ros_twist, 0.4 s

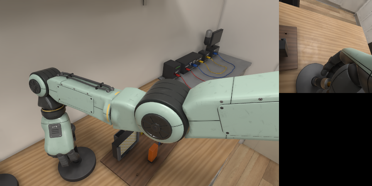R 744 107 113, 28 -28 -92, -66 64 -39, 37, tips 20 28 148, 31 84 150, 8 84 150, -13 49 80. Base. Camera 336 297 641, 45 -67 -59, -82 -58 3

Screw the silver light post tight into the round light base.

twist: {linear: {x: -0.002, y: -0.004, z: 0.000}, angular: {x: -0.01, y: 0.01, z: 1.42}}
gripper: {position: 0.037}
thumb: {thumb_x: 0.000, thumb_y: 0.000, thumb_z: 0.000}
index: {index_x: 0.000, index_y: 0.000, index_z: 0.000}
middle: {middle_x: 0.000, middle_y: 0.000, middle_z: 0.000}
ring: {ring_x: 0.000, ring_y: 0.000, ring_z: 0.000}
cmd_vel: {linear: {x: 0.000, y: 0.000}, angular: {z: 0.000}}
